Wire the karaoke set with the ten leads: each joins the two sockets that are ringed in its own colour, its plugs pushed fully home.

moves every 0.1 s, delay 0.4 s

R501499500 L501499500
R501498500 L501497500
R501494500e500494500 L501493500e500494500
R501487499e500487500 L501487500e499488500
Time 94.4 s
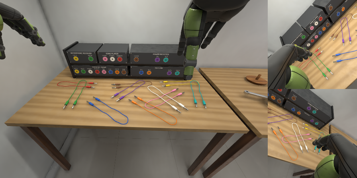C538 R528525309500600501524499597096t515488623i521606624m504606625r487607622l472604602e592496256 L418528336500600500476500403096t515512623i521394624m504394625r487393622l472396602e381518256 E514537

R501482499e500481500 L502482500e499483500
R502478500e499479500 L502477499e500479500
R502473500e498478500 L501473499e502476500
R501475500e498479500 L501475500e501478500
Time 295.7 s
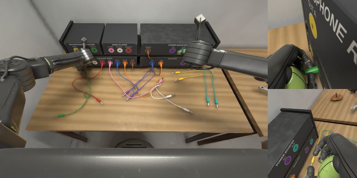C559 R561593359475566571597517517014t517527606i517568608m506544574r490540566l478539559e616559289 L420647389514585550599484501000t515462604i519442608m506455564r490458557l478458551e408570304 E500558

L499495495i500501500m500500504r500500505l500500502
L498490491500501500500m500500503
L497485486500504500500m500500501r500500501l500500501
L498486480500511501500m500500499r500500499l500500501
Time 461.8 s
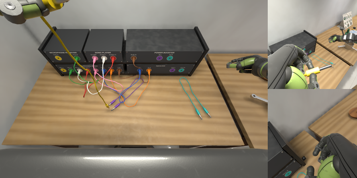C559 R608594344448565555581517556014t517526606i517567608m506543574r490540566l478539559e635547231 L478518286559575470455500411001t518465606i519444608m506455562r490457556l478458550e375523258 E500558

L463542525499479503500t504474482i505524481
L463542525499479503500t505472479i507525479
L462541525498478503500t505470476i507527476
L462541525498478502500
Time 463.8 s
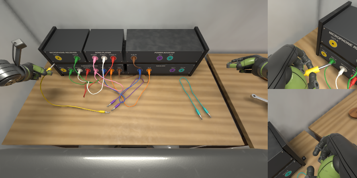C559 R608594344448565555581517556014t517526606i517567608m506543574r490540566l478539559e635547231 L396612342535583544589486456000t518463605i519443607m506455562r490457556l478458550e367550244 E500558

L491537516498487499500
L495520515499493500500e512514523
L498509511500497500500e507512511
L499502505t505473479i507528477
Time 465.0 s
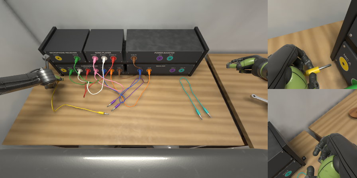C559 R608594344448565555581517556014t517526606i517567608m506543574r490540566l478539559e635547231 L384647356516585550598482500001t518464606i519444608m507454561r489456554l478457549e377560273 E500558

L504498511493500500500
L503498509495500500500
L502498506497500500500
hold
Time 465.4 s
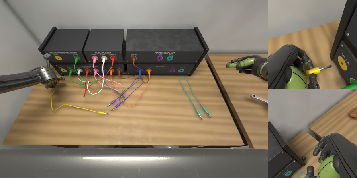C559 R608594344448565555581517556014t517526606i517567608m506543574r490540566l478539559e635547231 L384647357515587547598482501001t518465606i519444608m507455561r490456555l478457550e378560276 E500558

hold
hold
hold
L499499499500499500500
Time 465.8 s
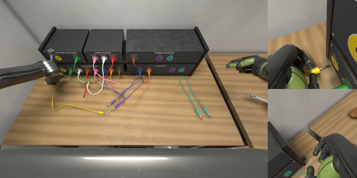C559 R608594344448566555581517556014t517526606i517567608m506543574r490540566l478539559e635547230 L385647360515590541598483502001t518465606i519444608m507455561r490456556l477458550e381560280 E500558

L498499499
L499499501501499500500
L499499503
L499499506
L499499507
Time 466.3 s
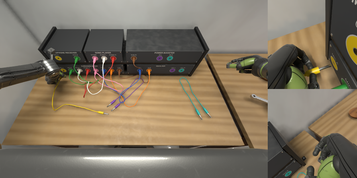C559 R608594344448565555581517556014t517526606i517567608m506543574r490540566l478539559e635547231 L385647361515591540598483503001t518465606i519444608m507455561r490456556l477458550e381560281 E500558

L500499506
L500499503
L500499501
hold
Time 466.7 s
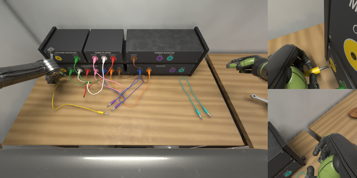C559 R608594344448565555581517556014t517526606i517567608m506543574r490540566l478539559e635547231 L385647363514590541598483504001t518465606i519444608m507455561r490456556l477458550e382561282 E500558

hold
L500499500
L500499502
L501499505
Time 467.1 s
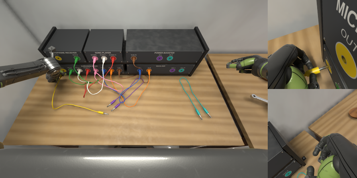C559 R608594344448565555581517556014t517526606i517567608m506543574r490540566l478539559e635547230 L385647365514590541598483504001t518465606i519444608m507455562r490456556l477458550e383561283 E500558

L501499507
L501498507t503483491i503516489m500500501r500501500l501500501
L501498507t504480489i504519487
Lt504477486i505521484
Lt504474483i505524481
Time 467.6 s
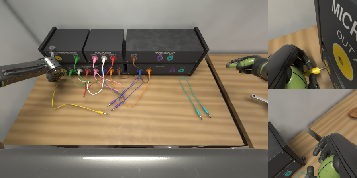C559 R608594344448565555581517556014t517526606i517567608m506543574r490540566l478539559e635547231 L385647366514590541598483504001t517465606i519444608m507455561r490456556l477458550e384561284 E500558

Lt505472480i506526478
Lt506470477i507528475
L501498502
L501498503501500500500
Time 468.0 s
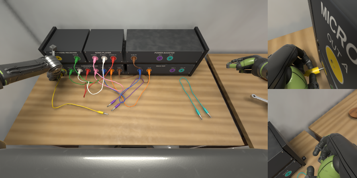C559 R608594344448565555581517556014t517526606i517567608m506543574r490540566l478539559e635547231 L385647368514590541598483504001t517465606i519444607m507455562r490457556l478458551e385562286 E500558

L501498505t506471478
L501498508502500500500
L501498511503500500500
L501497512503500500500
L501497512t507472478i507529477
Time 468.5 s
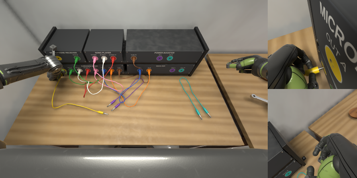C559 R608594344448565555581517556014t517526606i517567608m506543574r490540566l478539559e635547231 L385647368514590541598483504000t517464605i519443607m507455562r490457556l478458551e385562286 E500558

hold
hold
hold
L501498511501501505500e507498508
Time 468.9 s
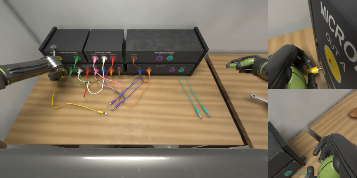C558 R608594344448565555581517556014t517526606i517567608m506543574r490540566l478539559e635547232 L385647370513589543598483505000t515463605i519443607m507455562r490457556l478458551e385563287 E500558

L502498511501501510500e511499513
L503498511501501512500
L504498512500502509500
L503498511500502496500
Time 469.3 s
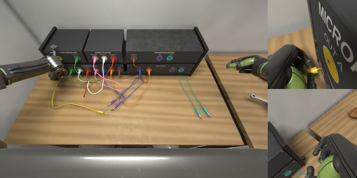C558 R608594344448565555581517556014t517526606i517567608m506543574r490540566l478539559e635547232 L385647370512589544599484505000t514462604i518442607m507455562r490457556l478458551e386563288 E500558

L502497511501501483500
L501498508500501477500
L500496507501502478500
L501496506501501490500
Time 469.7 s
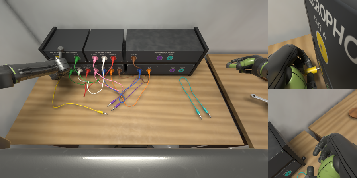C558 R608594344448565555581517556014t517526606i517567608m506543574r490540566l478539559e635547232 L385647371500590544600497505000t514462604i518441607m507455562r490457556l478458551e389563291 E500558

L502497506501501504500
L503497506500501511500e508498510
L503497506500501511500e509499512
L502497505501501507500e506498508
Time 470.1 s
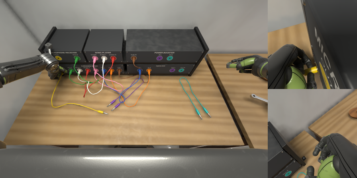C558 R608594344448565555581517556014t517526606i517567608m506543574r490540566l478539559e635547231 L386647372525586544595470505000t514462604i518441607m507455562r490457556l478458551e385562286 E500558

L502497505e503499504
hold
hold
L502497506
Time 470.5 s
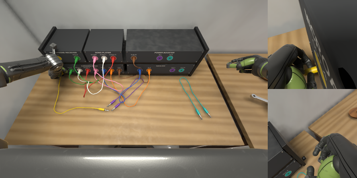C558 R608594344448565555581517556014t517526606i517567608m506543574r490540566l478539559e635547231 L386647372514589544598482505000t514462604i518441607m507455562r490457556l478458551e387562288 E500558

L502497508
L502497510
L502497511
L502497511
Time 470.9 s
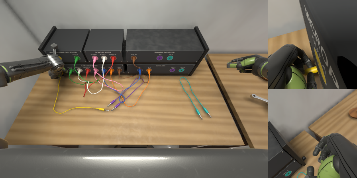C558 R608594344448565555581517556014t517526606i517567608m506543574r490540566l478539559e635547231 L386647372513589544598483505000t514462604i518441607m507455562r490457556l478458551e387562289 E500558

L502497511
hold
hold
L500499505500501500500t505485491i504518490
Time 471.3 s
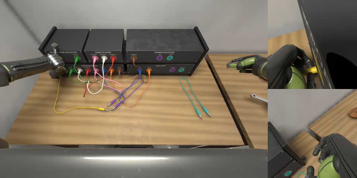C558 R608594344448565555581517556014t517526606i517567608m506543574r490540566l478539559e635547232 L385647373513589544598483505000t514462604i518441607m507455562r490457556l478458551e388562290 E500558

L499500500500500500500t501500500i500501500
L499500499t500502500i500498500
L500500499t499504501i499496500
Lt500510502i499492500m500501503r500501502l500501501
Lt502512503i499492500m500501506r501503503l500500503
L500498497t503508502i499494500m500501504r500501505l500501503
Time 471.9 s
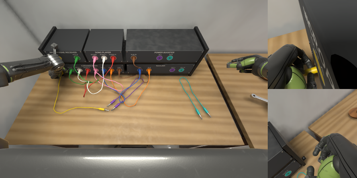C558 R608594344448565555581517556014t517526606i517567608m506543574r490540566l478539559e635547231 L385647372513589544598483506000t514463604i518441608m507455562r490457556l478458551e387562289 E500558

L500496496t504504501i500499500m500501508r500501503l501502506
L501491494m500500506r500500503
L499486489500502500500t502502500m500500506l500500503
L499485479500506501500t501500500r500500502l500500502
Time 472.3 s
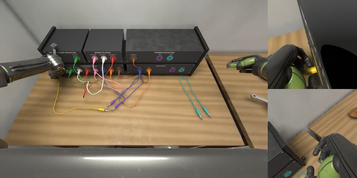C559 R608594344448566555581517556014t517526606i517567608m506543574r490540566l478539559e635547230 L385647372513589544598483506011t514470605i517433608m507456565r490458558l478459552e387562288 E500558

L502487470501512501500t500499500r500500502
L506491461502520502500t499499500r500500502
L512496455502527502500r500500502l501500501e475491452
L523498457503530502500r500500502e481492457
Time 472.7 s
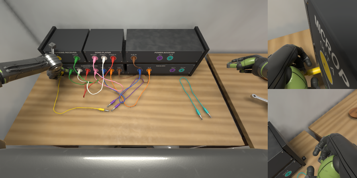C559 R608594344448565555581517556014t517526606i517567608m506543574r490540566l478539559e635547230 L385644369514589544598483504015t518474606i517432608m507456573r490459562l478461558e384560285 E500558

L534498464503531501500r500500502
L542499470503531501500
L546500472503531501500
L548500474504531500500
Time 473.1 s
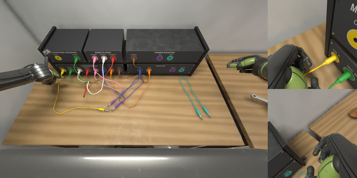C559 R608594344448565555581517556014t517526606i517567608m506543574r490540566l478539559e635547230 L388640353523589540596486476015t517474606i517432608m507456574r490459564l478461559e374556268 E500558

L548499475504531500500
L548500474503531500500
L548501475503531500500
L545506475504531499500
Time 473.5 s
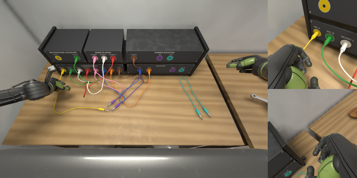C559 R608594344448565555581517556014t517526606i517567608m506543574r490540566l478539559e635547231 L406640339538588530575490435015t517474606i517432608m507456574r490459566l479461559e369555255 E500558

L541513476504531498500e503504512
L534522478503529498500
L527528480502526498500
L519525484501520498500
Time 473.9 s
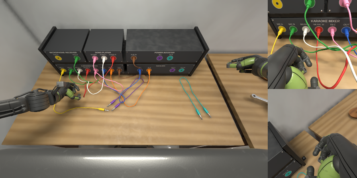C558 R608594344448565555581517556014t517526606i517567608m506543574r490540566l478539559e635547231 L428640327548587514537494407015t517474606i517432608m507456574r490459566l479461559e369556253 E500558

L511516490501513499500
L505507495501506500500
hold
L500499499
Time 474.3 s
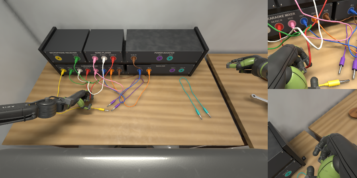C559 R608594344448565555581517556014t517526606i517567608m506543574r490540566l478539559e635547231 L444650316552585495493499400015t517474606i517432608m507456574r490459566l479461559e371561259 E500558

hold
Lm499501500
L504501498
L509505497
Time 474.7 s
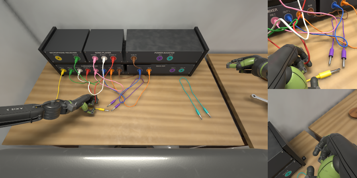C559 R608594344448565555581517556014t517526606i517567608m506543574r490540566l478539559e635547231 L447654313552585490481500402015t517474606i517432608m506456574r490459566l479461559e372564260 E500558

L513509496500499499500
L514512496
L510513496500499500500
L505512497m501500500
L502510497
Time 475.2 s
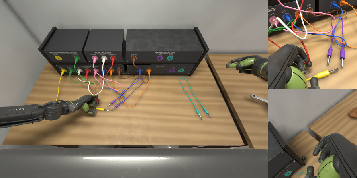C559 R608594344448565555581517556014t517526606i517567608m506543574r490540566l478539559e635547231 L449655313552585490481500402014t517474606i517432608m506457574r490459566l479461559e372566261 E500558

L501507498
L501503498m500501499
hold
hold
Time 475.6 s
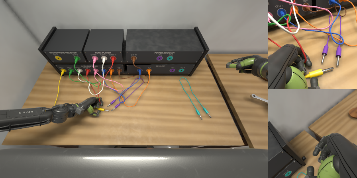C559 R608594344448565555581517556014t517526606i517567608m506543574r490540566l478539559e635547231 L453661312552585491483500401015t517474606i517432608m506456575r490459566l479461559e374571262 E500558

Lm500501498r500501500
Lt500495500i500505500m500501499
Lm500500499
hold
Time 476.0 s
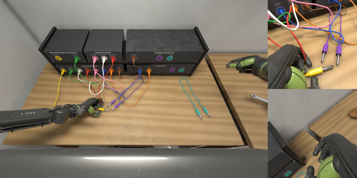C558 R608594344448565555581517556014t517526606i517567608m506543574r490540566l478539559e635547231 L454662312552585491483500401014t518474606i517432608m506456575r490459566l479461559e375573262 E500558

Li501505500
hold
Lt500499500i501505500
Lt499498500i500505500
Lt499497500i500505500
